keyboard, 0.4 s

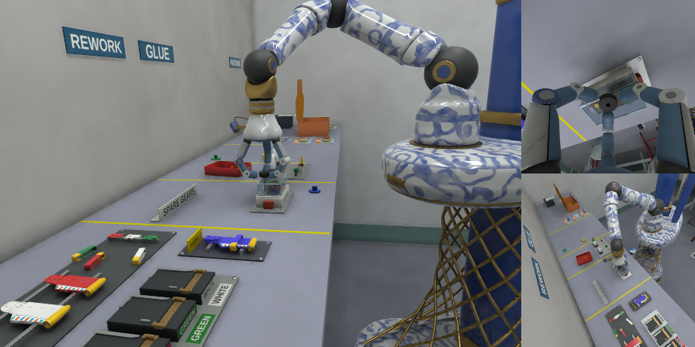R -1 218 829, 0 100 0, 94 0 33, 34, tips 0 -25 133, 22 12 132, -21 12 132. Base. Camera 282, -1 25 97, 100 4 0

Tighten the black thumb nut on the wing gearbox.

> e7 x16 thumb 0 6 1 index -9 -5 0 middle 9 -5 0
